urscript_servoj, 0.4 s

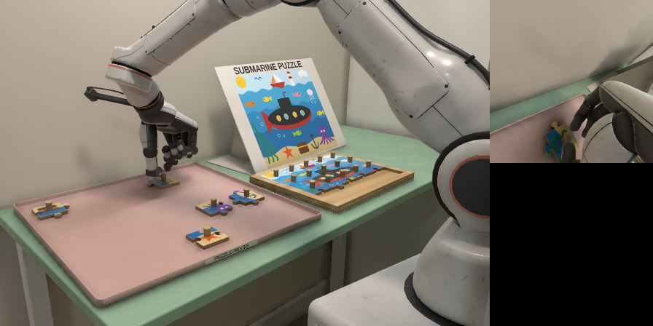R joints -21 39 78 -61 70 77, 748 137 30, -1 0 -100, 59 -81 0, 10, tips 24 44 155, 25 89 156, 9 61 105, -14 57 94, -30 56 84. Torso joints 372. Base. Camera -204 538 374, 80 -53 -30, -55 -83 -1
servoj([-0.3713, 0.6892, 1.3694, -1.0722, 1.2161, 1.3451])
rq_move(237)
set_thumb([0.024, 0.044, 0.155])
set_index([0.025, 0.089, 0.156])
set_middle([0.009, 0.061, 0.105])
set_ring([-0.014, 0.057, 0.094])
set_little([-0.030, 0.056, 0.084])
set_torso([0.372])
set_base([0.000, 0.000, 0.0000])

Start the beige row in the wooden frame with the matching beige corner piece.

servoj([-0.3699, 0.6944, 1.3701, -1.0724, 1.2094, 1.3511])
set_index([0.025, 0.088, 0.156])
set_middle([0.009, 0.061, 0.106])
set_base([0.000, 0.000, -0.0001])
